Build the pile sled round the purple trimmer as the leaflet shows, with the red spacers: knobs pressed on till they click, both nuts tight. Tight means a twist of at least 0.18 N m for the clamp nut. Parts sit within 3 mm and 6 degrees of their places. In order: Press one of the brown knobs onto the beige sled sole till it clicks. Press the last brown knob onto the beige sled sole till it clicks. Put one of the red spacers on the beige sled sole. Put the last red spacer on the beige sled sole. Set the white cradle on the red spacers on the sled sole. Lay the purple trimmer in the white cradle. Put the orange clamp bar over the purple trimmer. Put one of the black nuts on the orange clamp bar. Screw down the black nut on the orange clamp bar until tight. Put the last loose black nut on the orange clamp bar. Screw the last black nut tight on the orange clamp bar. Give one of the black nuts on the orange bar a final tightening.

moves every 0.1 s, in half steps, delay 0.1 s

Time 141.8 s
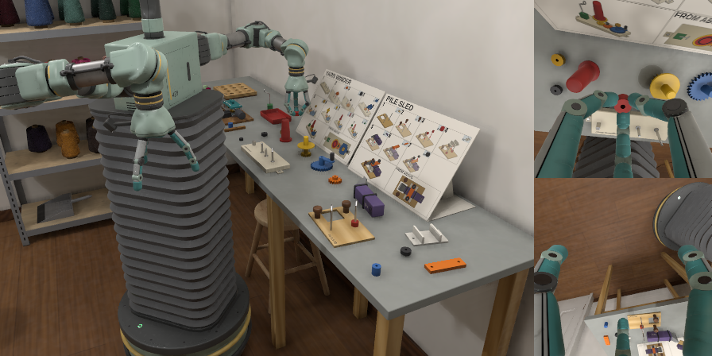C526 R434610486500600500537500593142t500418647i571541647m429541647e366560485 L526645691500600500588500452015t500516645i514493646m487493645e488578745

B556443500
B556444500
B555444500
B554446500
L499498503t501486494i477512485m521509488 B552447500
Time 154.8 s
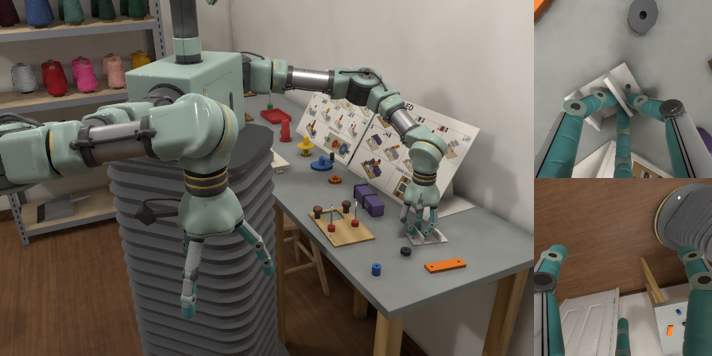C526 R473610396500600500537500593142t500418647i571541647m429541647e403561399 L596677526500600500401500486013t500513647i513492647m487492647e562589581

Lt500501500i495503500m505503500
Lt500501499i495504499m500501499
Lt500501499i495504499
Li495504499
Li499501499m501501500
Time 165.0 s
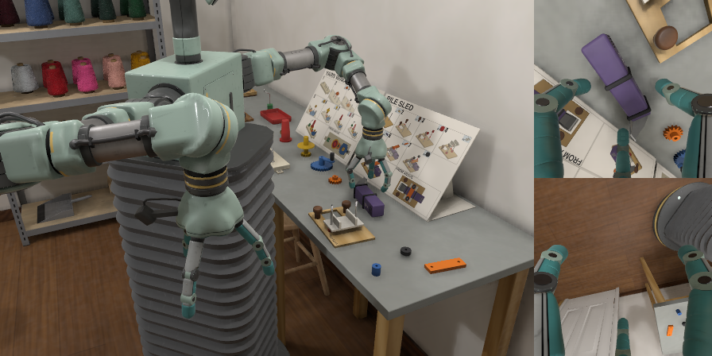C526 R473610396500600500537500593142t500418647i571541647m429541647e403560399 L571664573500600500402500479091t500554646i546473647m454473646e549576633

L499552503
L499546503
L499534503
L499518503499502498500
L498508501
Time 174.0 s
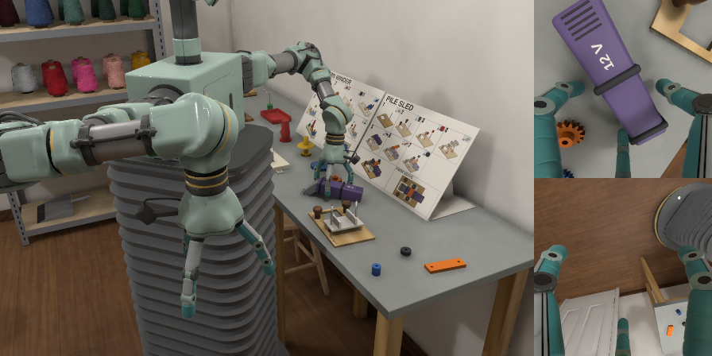C526 R473610396500600500537500593142t500418647i571541647m429541647e403560399 L544676592495599490468489406094t500554646i547468647m453473647e528583657

L497486499520500490500i500505500
L498490501513500494500
hold
hold
hold
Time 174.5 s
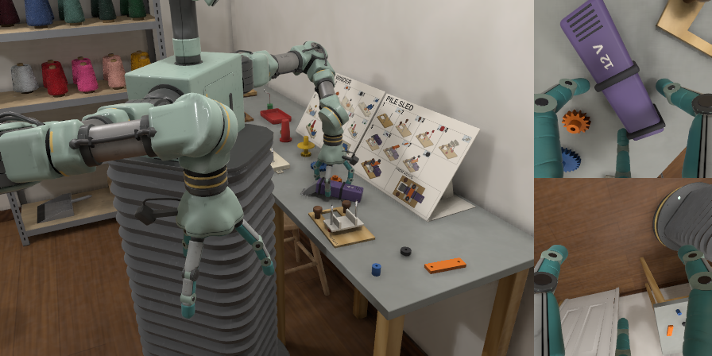C526 R473610396500600500537500593142t500418647i571541647m429541647e403561399 L545674592500600500468500405092t500554646i547473647m453473647e532583654

hold
hold
hold
L497500499
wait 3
L503496497501502502500
L506492494502502506500
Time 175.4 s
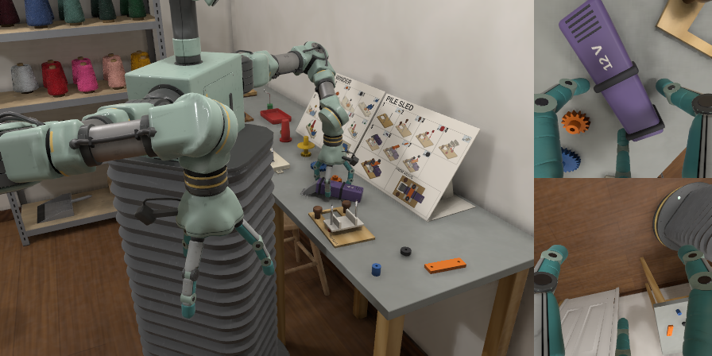C526 R473610396500600500537500593142t500418647i571541647m429541647e403561399 L545675592500600500468500405092t500554646i547473647m453473647e532583653

L516488484505504509500
L521484479506504513500
L523484478506504513500
L517486482504504511500
L510492491502502508500
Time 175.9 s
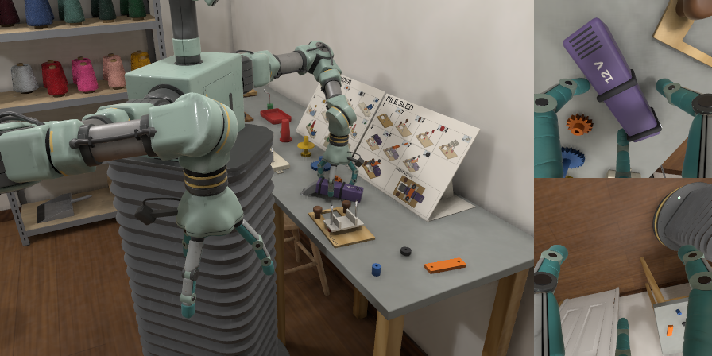C526 R473610396500600500537500593142t500418647i571541647m429541647e403560399 L548673588493600503465500406092t500554646i547473647m453473647e538581647

L503494497
hold
hold
Lm501501500
Lt500492500i493504500m507504500
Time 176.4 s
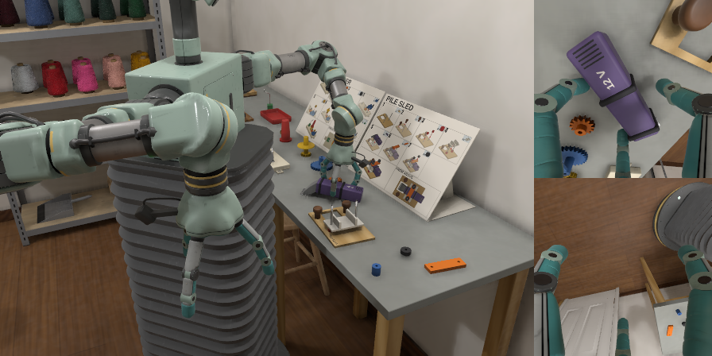C526 R473610396500600500537500593142t500418647i571541647m429541647e403561399 L549672588491600504465500406093t500554646i547473647m453472647e539581646

Lt500489500i489506500m510506500
Lt500488500m510506500
Lt500488500i490506500m510507500
Lt500489500i501500500m510507500
Lt500490500i502499500m510507500
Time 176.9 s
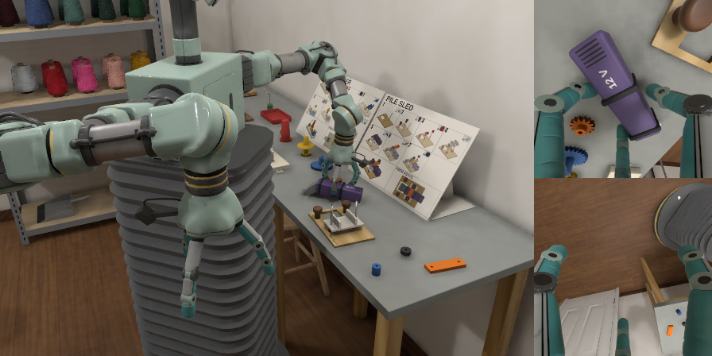C526 R473610396500600500537500593142t500418647i571541647m429541647e403561399 L549672588491600504465500406063t500537646i536479647m465479647e539581646

Lt500497500i494504499m505503499
Lt500494498i486508497m509506497
Lt500489496i480511495m514510494
Li486509496m513510495
Lt500485496i489509497m511510496
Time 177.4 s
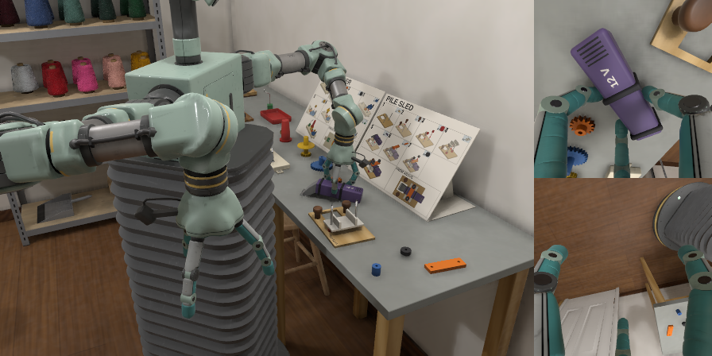C526 R473610396500600500537500593142t500418647i571541647m429541647e403561399 L549672588491600504465500406050t500535646i528481645m476483644e539581646

Li491510497m506508498
Li491511497m504508498
L498498501t500487496i491512496m504509498
hold
Li492513496m504510498
L498496501
L498484501t500486496i493513496m503510498
L498466501
L498432501
L497402499500502500500i494513497m502509498
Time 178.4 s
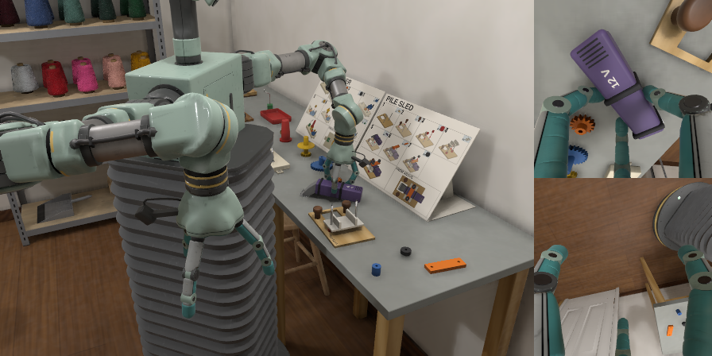C526 R473610396500600500537500593142t500418647i571541647m429541647e403561399 L549670588491600504465500406049t500536647i527483645m476484645e538580647

L498384486498508501500
L498384467498516501500
L500402439496530499500i495513497
L500426414495542497500
L501450389494554495500m501509499e571458406
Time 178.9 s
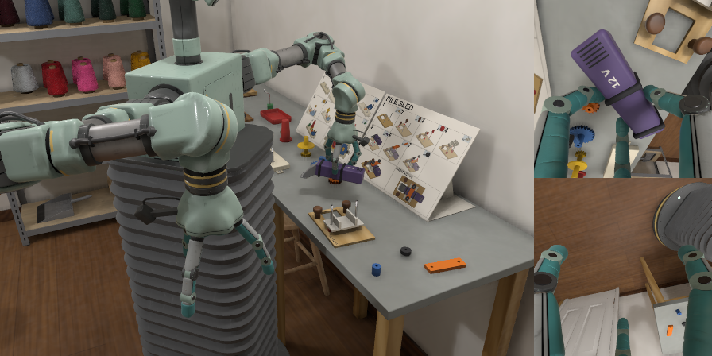C526 R473610396500600500537500593142t500418647i571541647m429541647e403561399 L549650582492600503456499410049t500537647i528483646m475484645e540572645

L499468370492564496500e580460381
L499478358492570494500e581466364
L498484354492574494500
L499488356494572494500
L499494364494568494500
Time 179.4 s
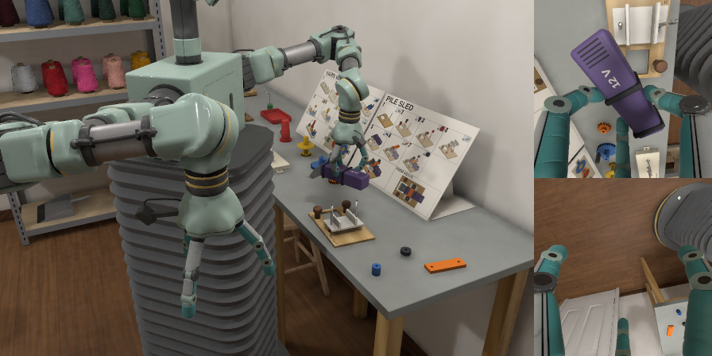C526 R473610396500600500537500593142t500418647i571541647m429541647e403560399 L549645556497600501422498438049t500537647i528484646m475485646e555565620

L499506383494560494500
L499522404494548495500
L498540434497534497500
L498552459497522499500
L498550482
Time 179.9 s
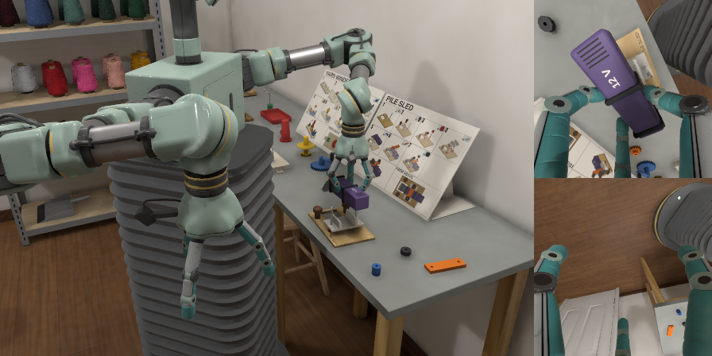C526 R473610395500600500537500593142t500418647i571541647m429541647e403561399 L549649535500600499405500469049t500537647i527484646m475485646e561567600

L498540494
L498522501
L499508503t500484495i496512497m501510497
hold
hold
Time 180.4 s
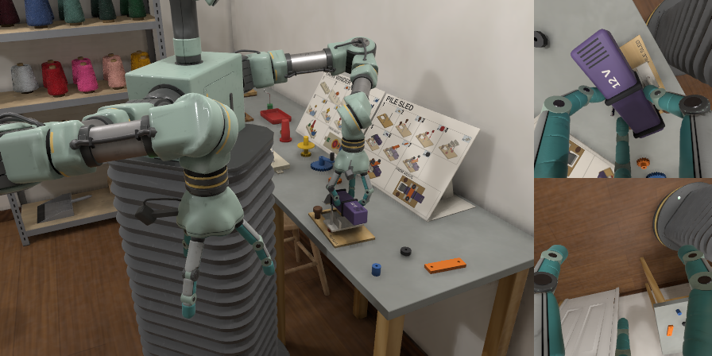C526 R473610396500600500537500593142t500418647i571541647m429541647e403561399 L549656533500600499404500472049t500537647i527484646m475485646e562571599

hold
hold
hold
L499496504
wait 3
L499496504
L499500504497500499500
L498502507497502499500
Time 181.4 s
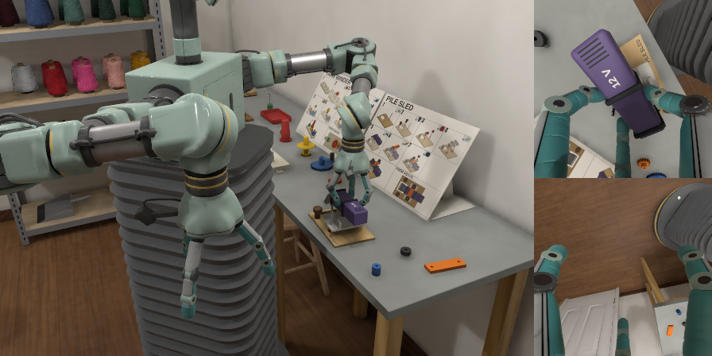C526 R473610396500600500537500593142t500418647i571541647m429541647e403561399 L550656534500600498404500472049t500537647i527484646m475485645e561571599

L499506509496502499500
L499508511496502499500
L499508511493502498500
L499508509493502498500
L498508507
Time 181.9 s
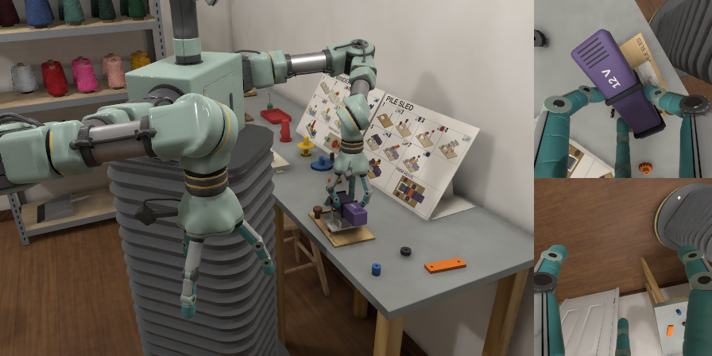C526 R473610396500600500537500593142t500418647i571541647m429541647e403561399 L550658535501600495404500474049t500537647i527484646m475485645e561573602

L499508504
L500510500
L501510497
L501510496503500501500t500483495i497512497m502508498
L501508496507500502500
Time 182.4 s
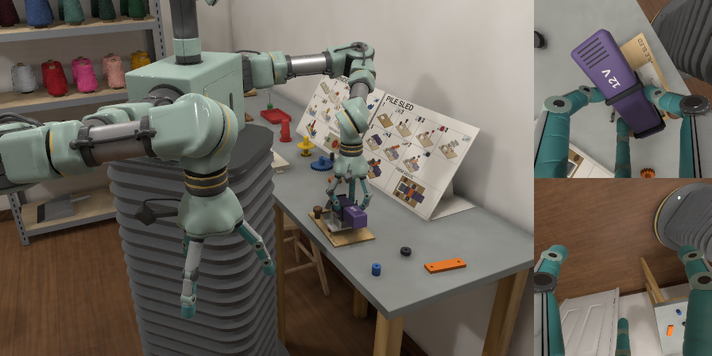C526 R473610396500600500537500593142t500418647i571541647m429541647e403561399 L550661534502600494403500474049t500537647i527484646m475485645e561575602

L499508496509500503500
L499508498509500503500
L499510498508500504500
L500510500507500502500
L499510503
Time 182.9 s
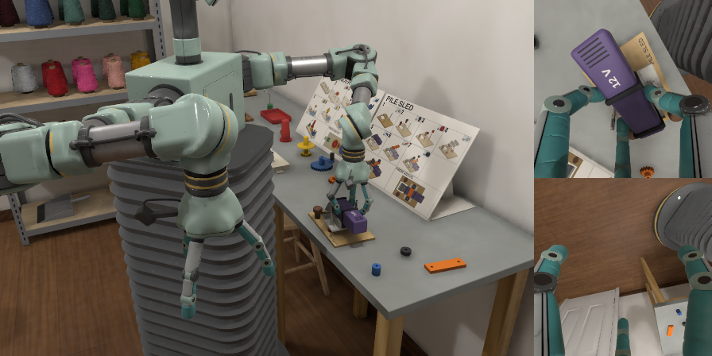C526 R473610396500600500537500593142t500418647i571541647m429541647e403561399 L550663534499600500403499474049t500537647i528484646m475485645e562576598

L499510503
L499506503503500501500
hold
L499498503
hold
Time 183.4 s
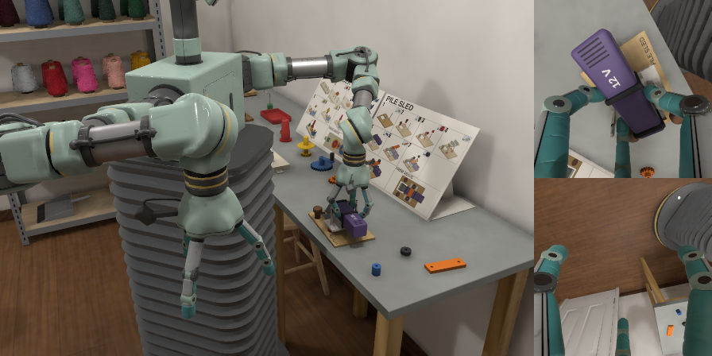C526 R473610396500600500537500593142t500418647i571541647m429541647e403561399 L550665534499600501403499474049t500537647i528484646m475485645e562577596

hold
L497504503
L497510503
L499510503
L499506503t500487496i497509498m502505499
Lt500496499i499503500m500502500
Lt500501500i501500500m499500500
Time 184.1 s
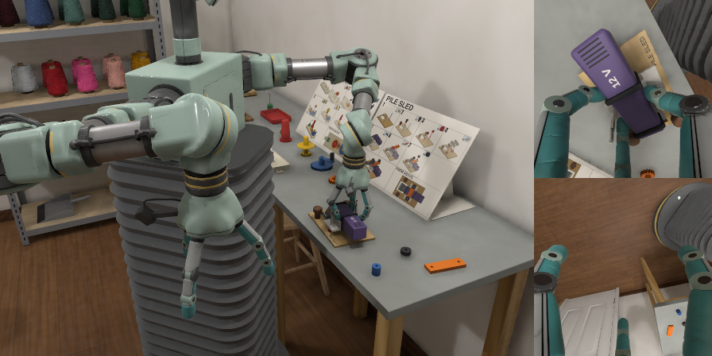C526 R473610396500600500537500593142t500418647i571541647m429541647e403561399 L550667534499600501403499474050t500537647i528484646m475485645e562578596

Lt500502500i502499500m498499500
Lt500503500i503499500m496499500
Lt500504500i504498500m495498500
Lt500511500i513493501m485492501
Lt500509500i513493501m485492501
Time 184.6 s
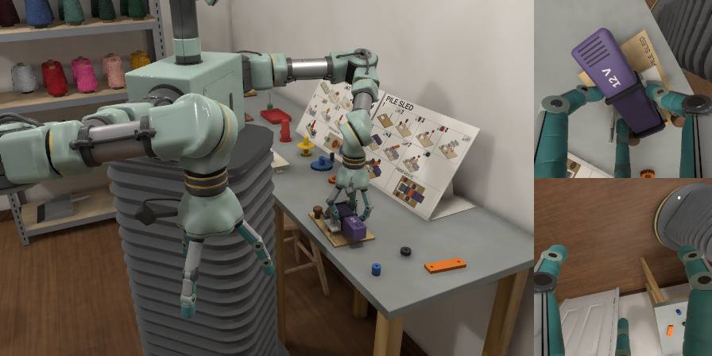C526 R473610396500600500537500593142t500418647i571541647m429541647e403561399 L550667534499600502403499474059t500542647i531481646m471483646e562578596

hold
hold
hold
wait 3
L499482503
L501464502
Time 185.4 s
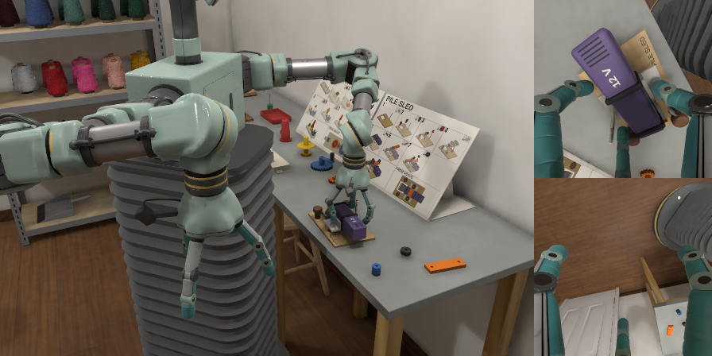C526 R473610396500600500537500593142t500418647i571541647m429541647e403561399 L550667534499600502403499474083t500550647i543475647m457475646e562578596

L504434499499494498500
L511414496499488498500
L524414488499472498500
L539432484500458500500t500496500i497502500m504502500
L559464473500438500500t500488500i490506500m510506500
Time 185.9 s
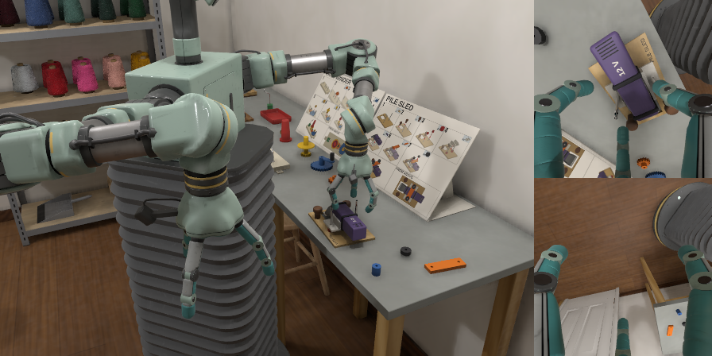C526 R473610396500600500537500593142t500418647i571541647m429541647e403561399 L552654532500600501406500466083t500550647i543475647m457475646e562570597

L573492467497424499500t500488500i490506500m510506500
L580514462497416499500t500489500i490506500m509505500
L580522462497416497500t500496499i495503499m505503499
L566520469499430498500t500497500i497502500m502501500
L548514479499448498500t500496499i495503499m504503499
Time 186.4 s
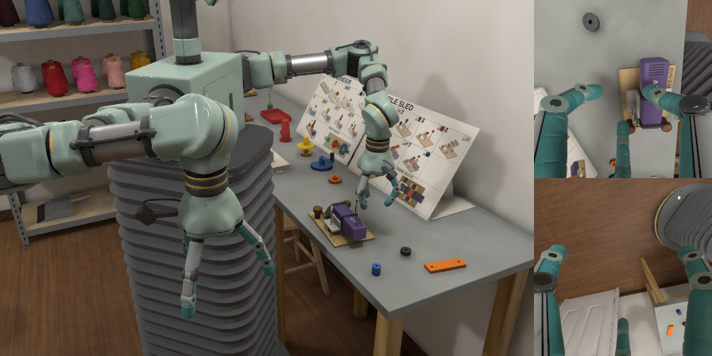C526 R473610396500600500537500593142t500418647i571541647m429541647e403561399 L567654525500600500434500425056t500536647i531482646m469482646e562574592

L526508490499470498500t500491498i490506497m509505498
Lt500500501i500500501m500500501
Lt500503501i503498501m498499501
hold
hold
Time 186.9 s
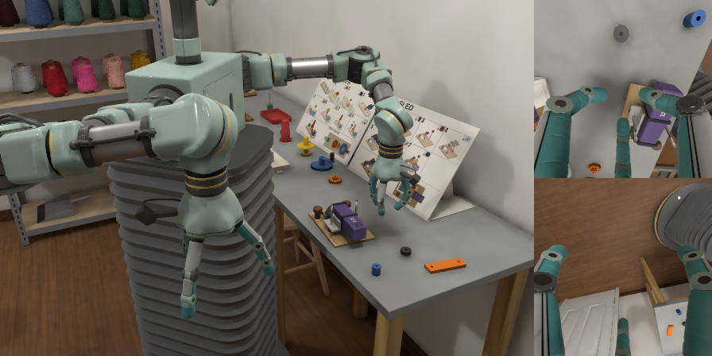C526 R473610396500600500537500593142t500418647i571541647m429541647e403561399 L571656523500600500449500414051t500534647i529483647m471483646e563575590

hold
B503497500
B513489500
B525478501
B535470502
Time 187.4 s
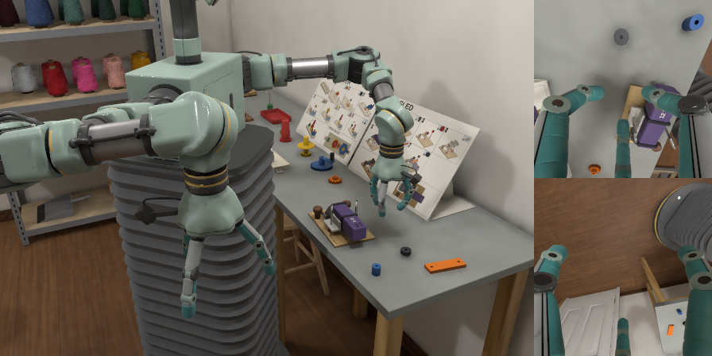C526 R474609392500600499537500593142t500418647i571541647m429541647e406560394 L573655520501600499449500414054t500535647i530482647m470483647e565576585

B537467502
B533471501
B522480500
hold
hold
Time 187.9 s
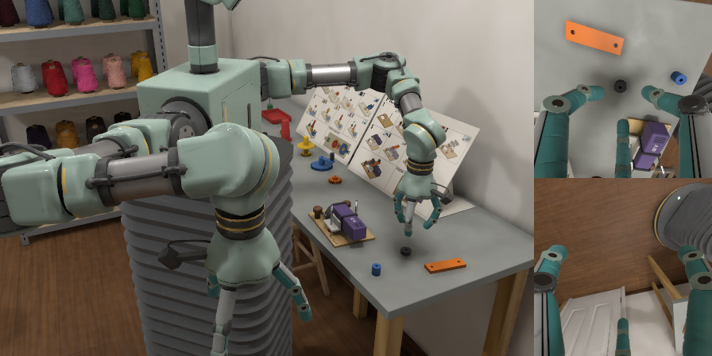C526 R485612372499600501537499593142t500418647i571541647m429541647e414561378 L583656500500600501449501414054t500535647i530482647m470483647e573575570

hold
hold
hold
hold
hold
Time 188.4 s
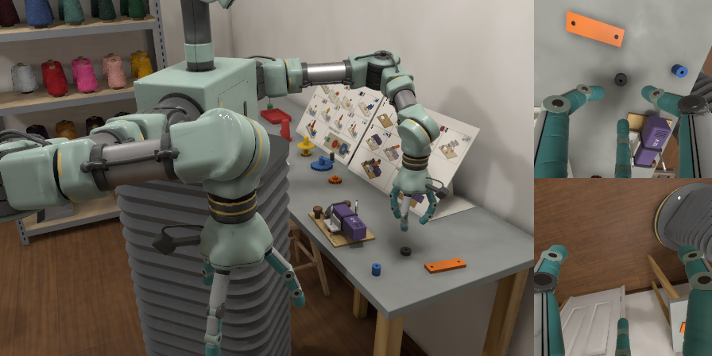C526 R484610375500600500537500593142t500418647i571541647m429541647e414560378 L582656503500600500449500414054t500535647i530482647m470483647e573576570

hold
hold
hold
hold
L500498500
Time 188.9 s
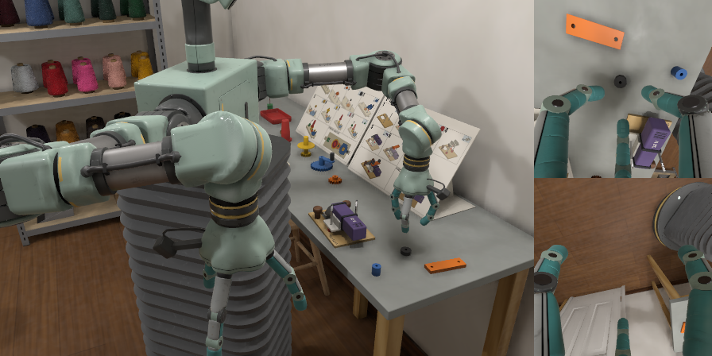C526 R484610375500600500537500593142t500418647i571541647m429541647e414561378 L582655503501600500449500414054t500535647i530482647m470483647e573575570

hold
hold
L504502501500494500500
L514506498500484500500
L534520487500464500500
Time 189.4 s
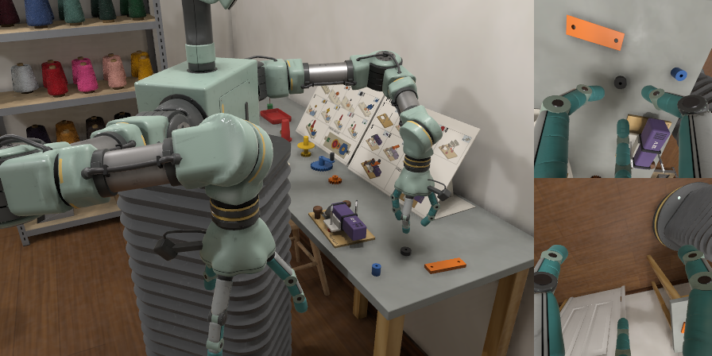C526 R484610375500600500537500593142t500418647i571541647m429541647e414561378 L583656503500600500451500413054t500535647i530482647m470483647e573576569

L552532473500446500500
L570544463498428501500
L581550458498416501500
L578550461499418498500
L569544466499426498500
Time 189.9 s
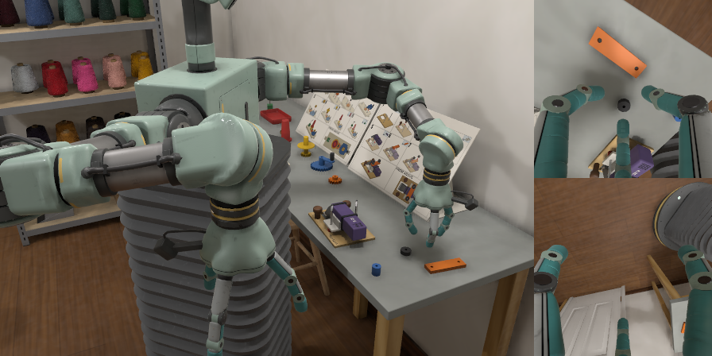C526 R484610375500600500537500593142t500418647i571541647m429541647e414561378 L596664496499600500494500400054t500535647i530482647m470483647e573584559

L551534476499444498500
L537522484499460498500
L520510492499476498500
L510504497
hold
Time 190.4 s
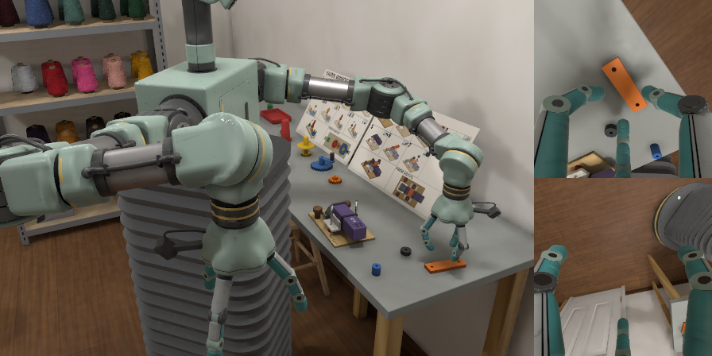C526 R484610375500600500537500593142t500418647i571541647m429541647e414561378 L603669492500600500523500403054t500535647i530482647m470483647e572589552

hold
hold
L497512503
L497526503
L497544505
L497550505
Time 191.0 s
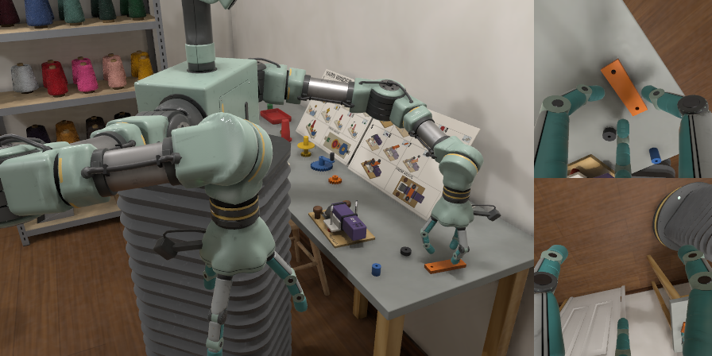C526 R484610375500600500537500593142t500418647i571541647m429541647e414561378 L603673492500600500523500403054t500535647i530482647m470483647e571591551

L497546505
L497534503
L499518503
hold
hold
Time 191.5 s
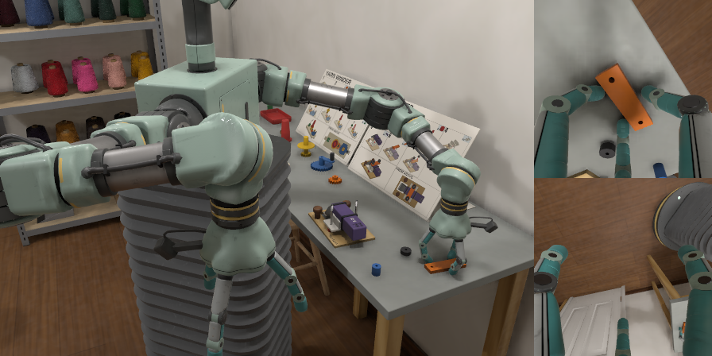C526 R484610375500600500537500593142t500418647i571541647m429541647e414561378 L603679492500600500523500403054t500535647i530482647m470483646e570596550

Lt500491500i493505500m507504500
Lt500487500i490506500m510506500
Li489506500m510506500
Lt500498499i497502499m503502499
Lt500495497i496504497m504504497
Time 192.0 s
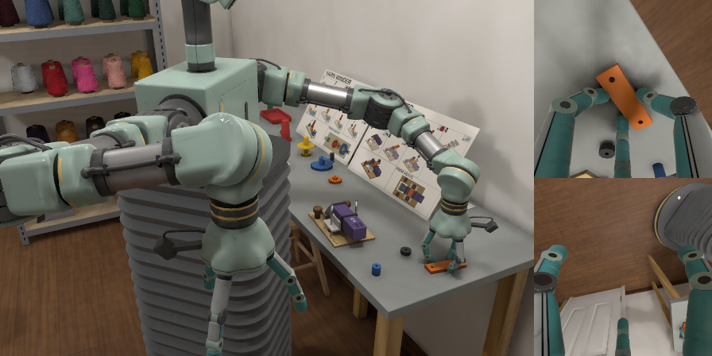C526 R484610375500600500537500593142t500418647i571541647m429541647e414561378 L603679492500600500523500403039t500528648i523485647m477485647e570596550

Li497505497
Lt500491498i494506498m506506498
Li496505499m504505499
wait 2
Li497506498m503506498
L497502505501498502500
hold
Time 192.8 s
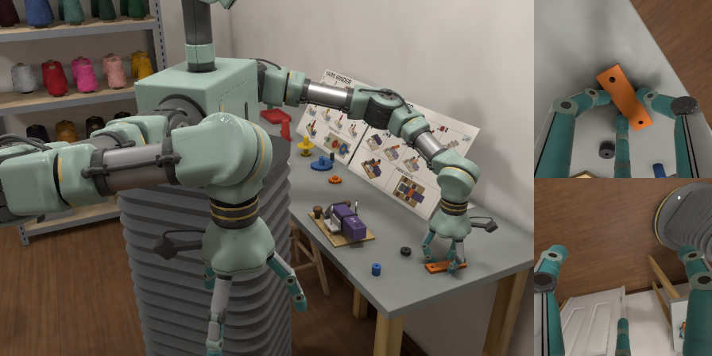C526 R484610375500600500537500593142t500418647i571541647m429541647e414561378 L603679492500600500523500403037t500528647i521486646m478486646e570596550

hold
Lt500491497i498506499
L497498505
L493484504i499506499m502507499
L487466504
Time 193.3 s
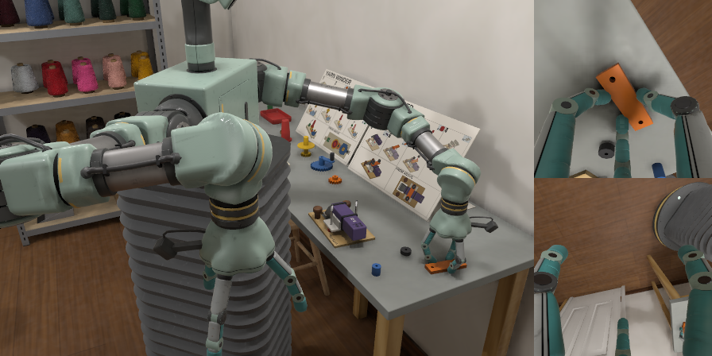C526 R484610375500600500537500593142t500418647i571541647m429541647e414561378 L603679492500600499523500403037t500528647i522486646m478486646e571596550

L459444504
L430428505
L399426506
L380428506
L372434507
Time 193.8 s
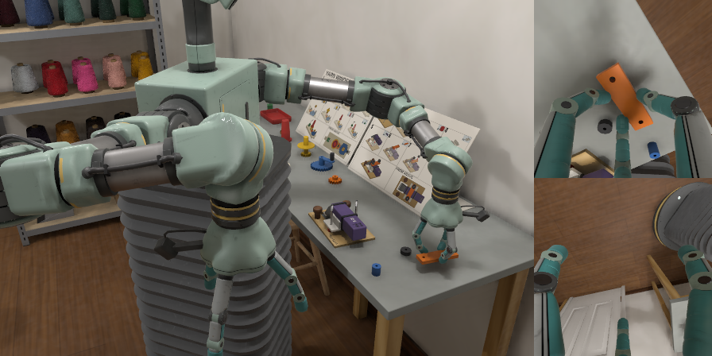C526 R484610375500600500537500593142t500418647i571541647m429541647e414561378 L593669492500600500524500403037t500528647i522486646m478487647e573587558

L372438507
L385444507
L401450506
L424462505
L447474504
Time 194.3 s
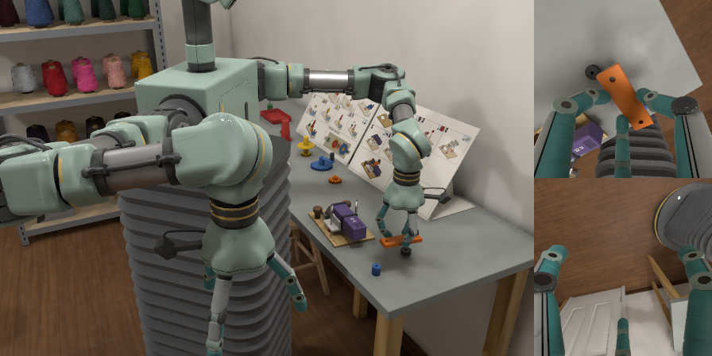C526 R484610375500600500537500593142t500418647i571541647m429541647e414561378 L570658493500600500524500403037t500528647i522486646m478487647e573581561

L470484503
hold
hold
hold
B499501500
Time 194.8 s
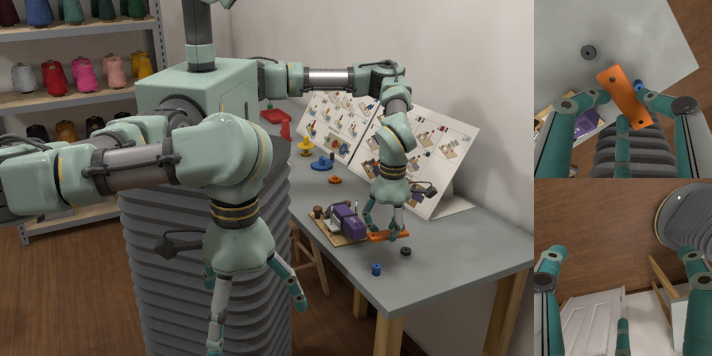C526 R484610375500600500537500593142t500418647i571541647m429541647e414561378 L565655493500600500524500403037t500528647i522486646m478487647e573580561

B493506500
B483517500
B472529499
B463537499
B459541499
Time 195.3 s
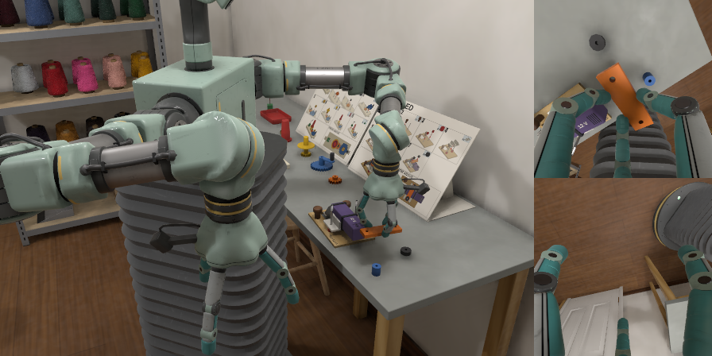C526 R479611387500600501537499593142t500418647i571541647m429541647e408561391 L560656505499600501523501403037t500528647i522486646m478487647e568580574

B460539499
B467533499
B478522499
hold
hold
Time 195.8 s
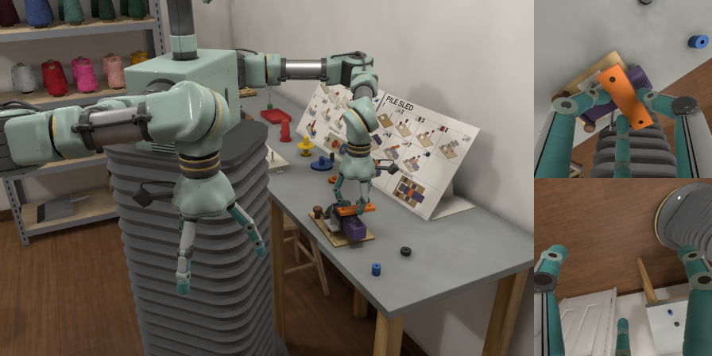C526 R469609407500600500537500593142t500418647i571541647m429541647e400560409 L551655525500600499523499403037t500528647i522486646m478487647e560580591

hold
hold
hold
hold
hold
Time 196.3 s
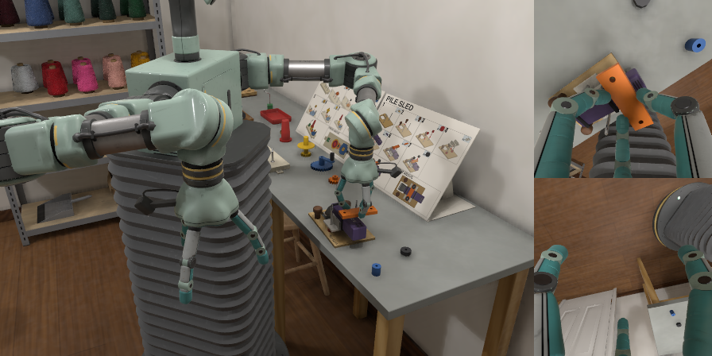C526 R470610405500600500537500593142t500418647i571541647m429541647e400561409 L552655523500600500523500403037t500528647i522486646m478487647e560580591

hold
hold
hold
hold
hold
